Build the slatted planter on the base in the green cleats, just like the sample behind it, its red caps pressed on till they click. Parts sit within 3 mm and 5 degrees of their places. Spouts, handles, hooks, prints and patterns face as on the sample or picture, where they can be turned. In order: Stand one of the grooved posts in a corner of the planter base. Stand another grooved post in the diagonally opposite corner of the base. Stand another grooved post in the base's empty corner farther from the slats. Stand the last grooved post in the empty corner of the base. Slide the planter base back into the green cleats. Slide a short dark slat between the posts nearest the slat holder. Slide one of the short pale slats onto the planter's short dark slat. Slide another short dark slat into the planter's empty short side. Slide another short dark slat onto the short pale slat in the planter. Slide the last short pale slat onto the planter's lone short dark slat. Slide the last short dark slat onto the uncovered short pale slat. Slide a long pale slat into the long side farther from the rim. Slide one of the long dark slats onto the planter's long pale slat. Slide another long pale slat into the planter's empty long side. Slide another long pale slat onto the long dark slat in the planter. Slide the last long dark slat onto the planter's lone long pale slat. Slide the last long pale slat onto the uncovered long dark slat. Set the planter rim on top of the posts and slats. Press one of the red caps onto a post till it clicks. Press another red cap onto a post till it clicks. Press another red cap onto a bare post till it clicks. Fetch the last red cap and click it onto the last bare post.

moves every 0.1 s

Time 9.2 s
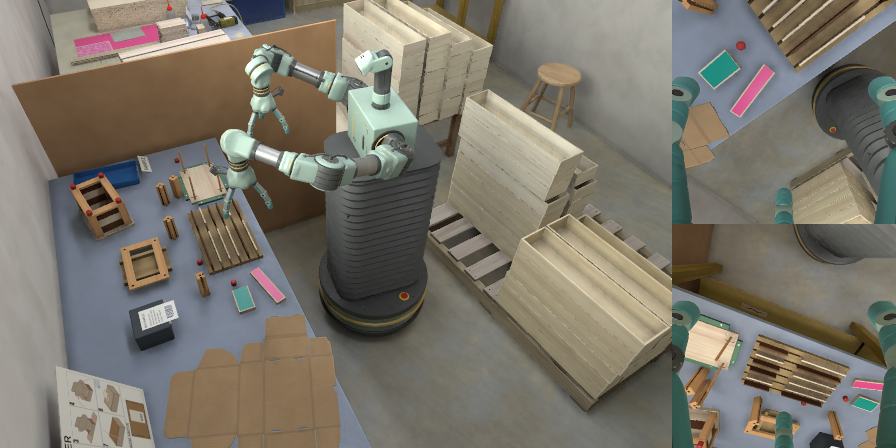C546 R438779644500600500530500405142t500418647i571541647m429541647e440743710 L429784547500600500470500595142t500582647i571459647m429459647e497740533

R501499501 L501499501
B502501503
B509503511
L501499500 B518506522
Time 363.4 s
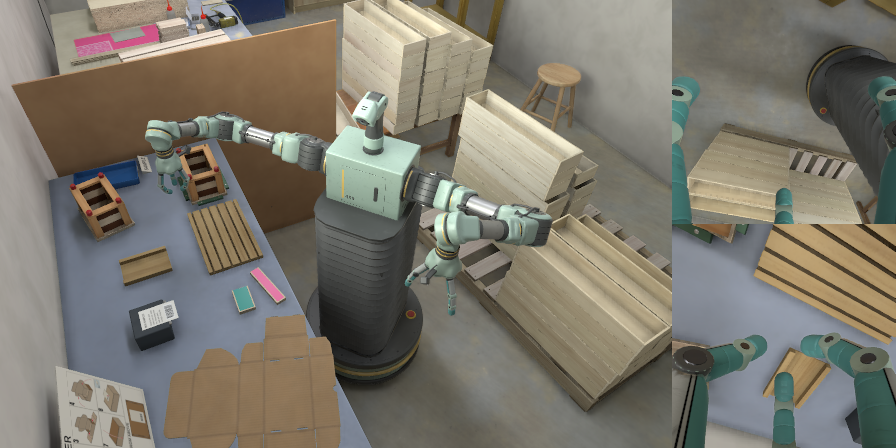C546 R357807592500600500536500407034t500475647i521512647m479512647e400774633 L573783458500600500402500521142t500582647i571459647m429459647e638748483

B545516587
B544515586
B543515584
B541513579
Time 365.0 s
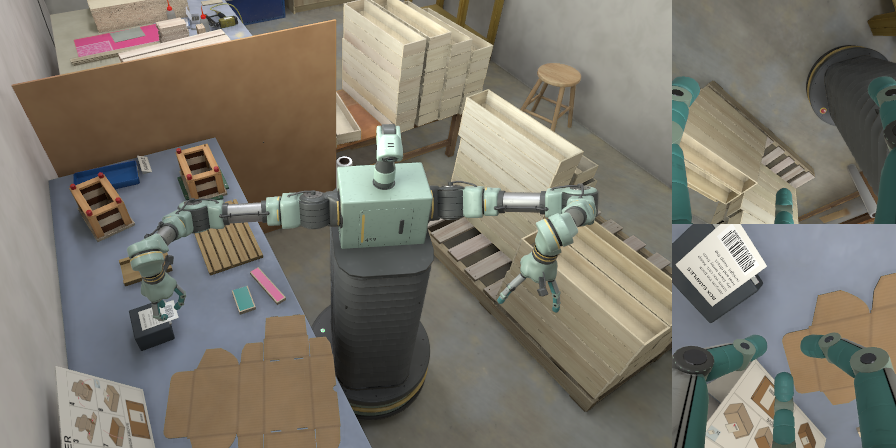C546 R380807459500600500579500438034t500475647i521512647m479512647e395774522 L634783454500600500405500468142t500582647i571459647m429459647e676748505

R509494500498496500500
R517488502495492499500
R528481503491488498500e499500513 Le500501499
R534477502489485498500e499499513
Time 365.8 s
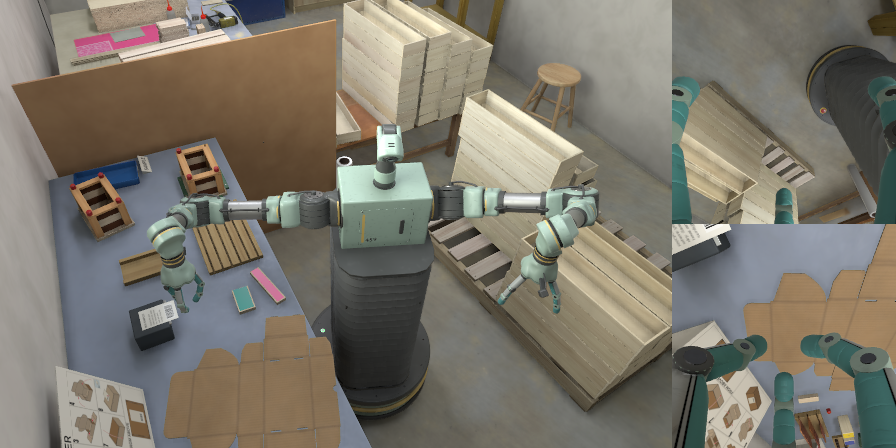C546 R398796457506598481592488464034t500475647i521512647m479512647e395775528 L635783454500600500405500468142t500582647i571459647m429459647e676748505

R539475501487482497500
R539475501488482497500
R537476501488483497500
R534478501489485498500
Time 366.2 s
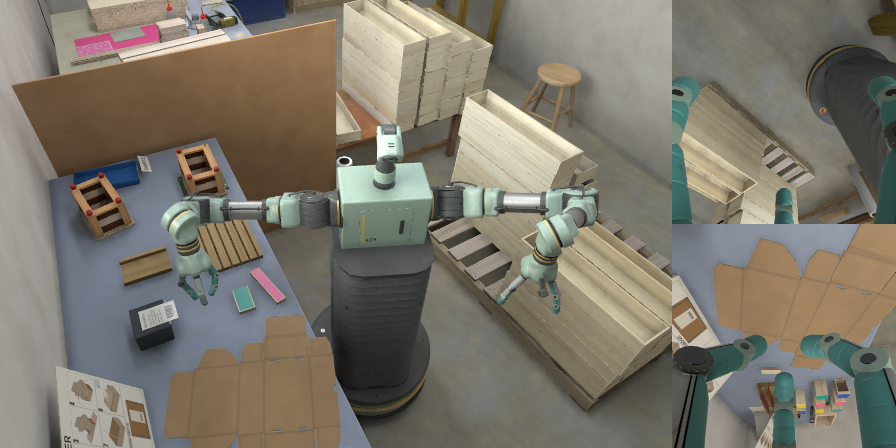C546 R411788457513594469597482486034t500475647i521512647m479512647e395776529 L635783454500600500405500468142t500582647i571459647m429459647e676748505

R526482500491488498500
R518488501494491498500
R510493501
hold
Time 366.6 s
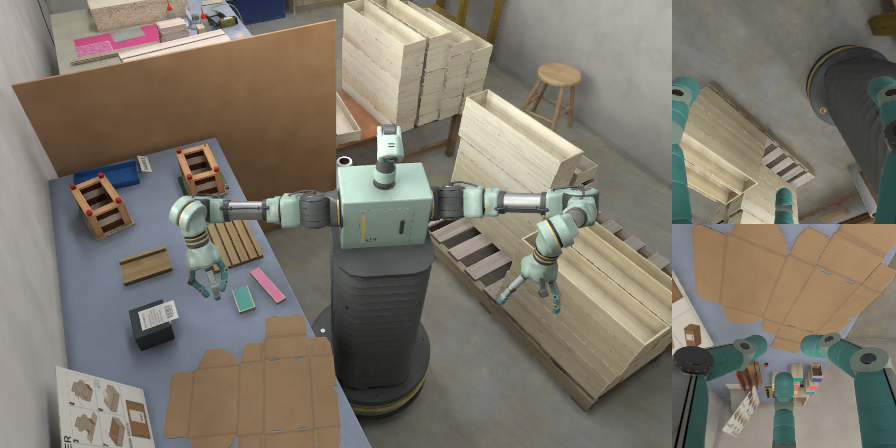C546 R419783456519591463598479500034t500475647i521512647m479512647e395776529 L635783454500600500405500468142t500582647i571459647m429459647e676748505

hold
hold
B501500501
B507502510
B519505527
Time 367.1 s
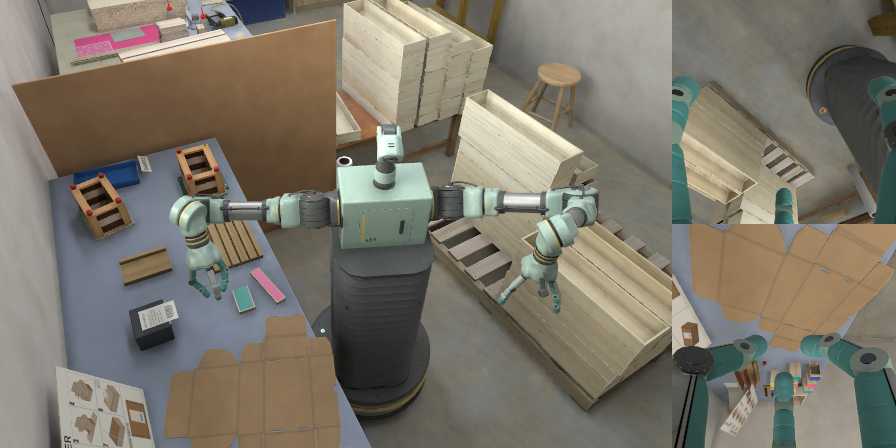C546 R420783455520591463598479501034t500475647i521512647m479512647e395776527 L635783454500600500405500468142t500582647i571459647m429459647e677748505

B532509546
B542512560
B547514565
B545514563
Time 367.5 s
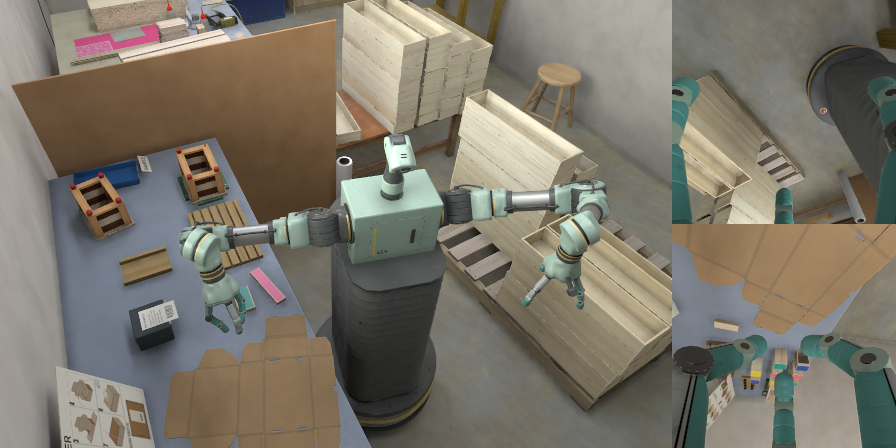C546 R440783423525591466597479515034t500475647i521512647m479512647e404776491 L653783454500600500411500454142t500582647i571459647m429459647e686748512

B538512553
R498497507499500500500 B526508538
B513504519
B509501514
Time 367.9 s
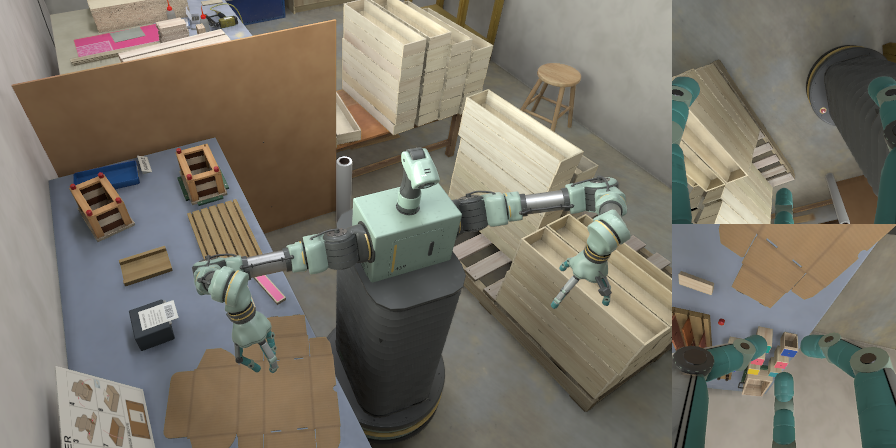C546 R460783401528591470594479526034t500475647i521512647m479512647e415776466 L668784456499600500417499444142t500582647i571459647m429459647e693748518

B518500525
R499500498 B533500546
B544501560
B549501566
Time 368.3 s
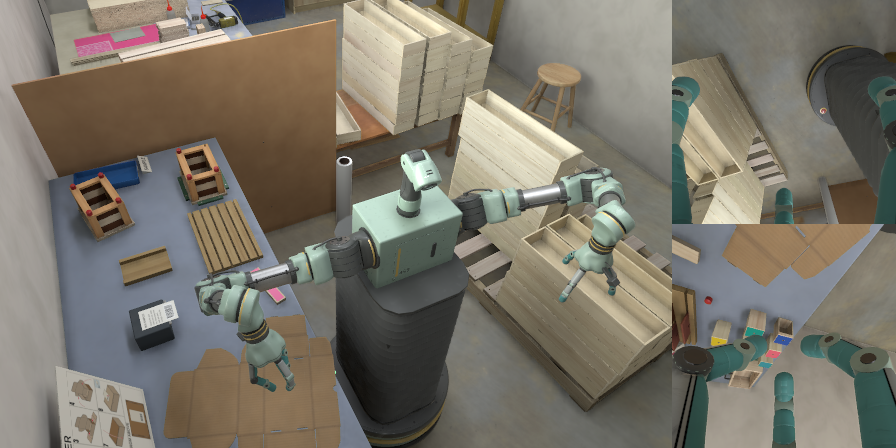C546 R470783389532590471592479534034t500475647i521512647m479512647e426776441 L673782461500600499422500438142t500582647i571459647m429459647e696748522

B548501563
B540501553
B527501537
B512500518
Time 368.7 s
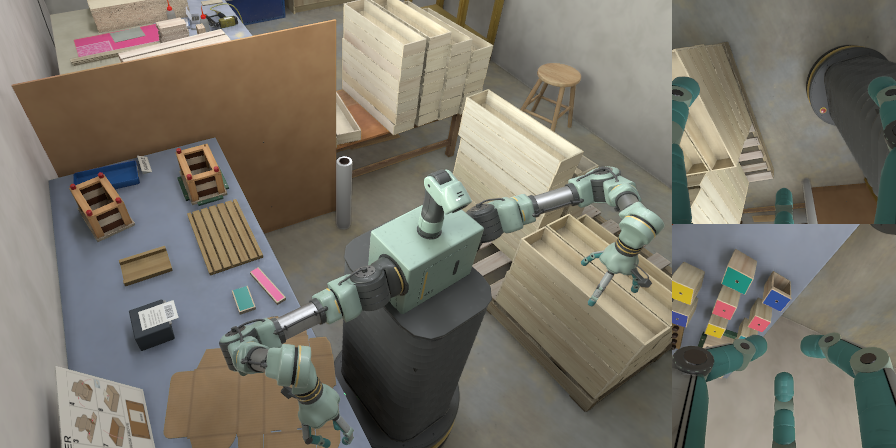C546 R502784357535591478585479548034t500475647i521512647m479512647e444776409 L690784461499600501433500426142t500582647i571459647m429459647e700748529

hold
hold
hold
hold
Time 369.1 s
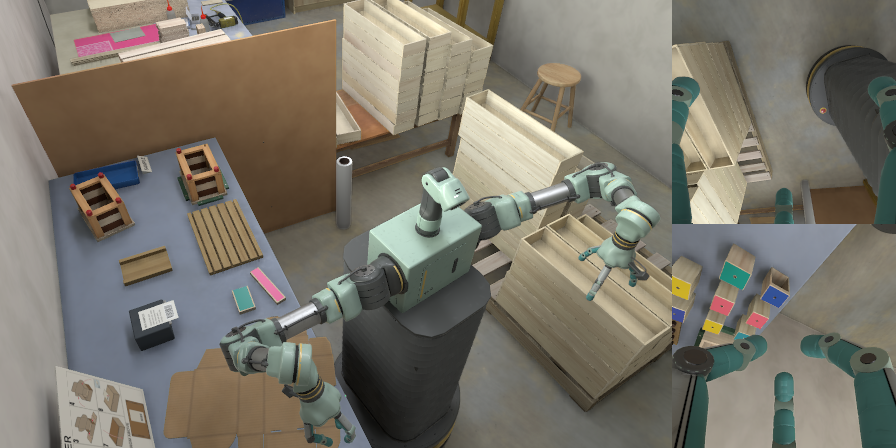C546 R503783358536591477584479550034t500475647i521512647m479512647e445776407 L689782465500600499434500425142t500582647i571459647m429459647e700748530

hold
hold
hold
hold
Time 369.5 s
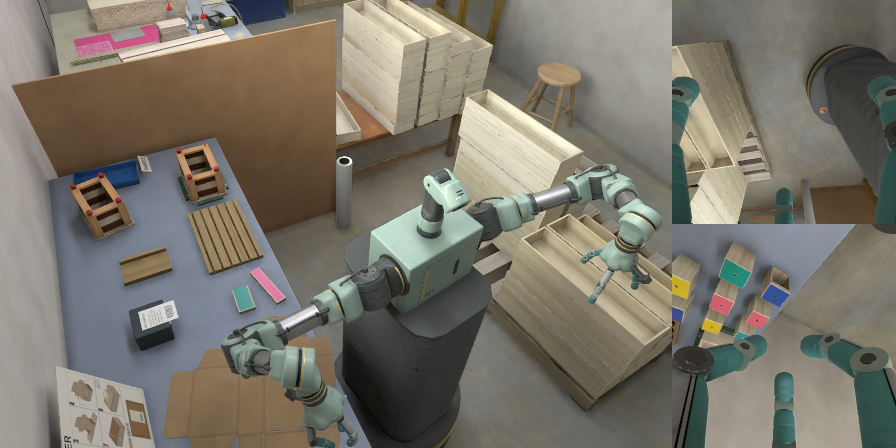C546 R504783356536591478584479550034t500475647i521512647m479512647e445776407 L691783463500600500434500425142t500582647i571459647m429459647e700748529

hold
hold
hold
R496506496501504500500
